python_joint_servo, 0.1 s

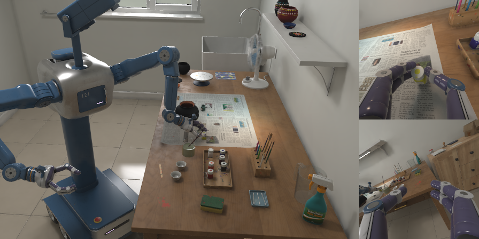R joints 143 69 104 54 -43 -34, 582 -312 174, 67 72 -14, 63 -67 -40, 48, tips 0 -33 145, 12 31 146, -12 31 146. L joints 126 28 119 39 65 57, 532 478 55, 49 70 -53, 70 -67 -25, 18, tips 0 18 146, 12 -14 145, -12 -20 147. Torso joints 642. Camera 1598 -669 1028, -65 58 -50, 66 75 1
right.servo_j([2.497, 1.207, 1.815, 0.934, -0.744, -0.587])
right.gripper.move(0.048)
right.move_thumb(0.000, -0.033, 0.145)
right.move_index(0.012, 0.031, 0.146)
right.move_middle(-0.012, 0.031, 0.146)
left.servo_j([2.202, 0.481, 2.078, 0.684, 1.134, 0.994])
left.gripper.move(0.018)
left.move_thumb(0.000, 0.018, 0.146)
left.move_index(0.012, -0.014, 0.145)
left.move_middle(-0.012, -0.020, 0.147)
torso.move(0.642)

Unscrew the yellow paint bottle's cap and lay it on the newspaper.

right.servo_j([2.500, 1.211, 1.816, 0.929, -0.739, -0.585])
right.move_thumb(0.000, -0.034, 0.146)
right.move_index(0.012, 0.032, 0.146)
right.move_middle(-0.012, 0.032, 0.146)
left.servo_j([2.297, 0.510, 2.160, 0.619, 1.124, 1.023])
left.gripper.move(0.003)
left.move_thumb(0.000, 0.014, 0.144)
left.move_middle(-0.012, -0.014, 0.145)
